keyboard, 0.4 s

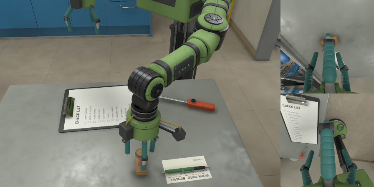R -191 410 856, 0 100 0, -74 0 67, 102. L 1 577 434, -5 99 -9, -14 8 99, 66. Camera 635, 0 64 77, 100 0 0

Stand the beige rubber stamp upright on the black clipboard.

L> x40
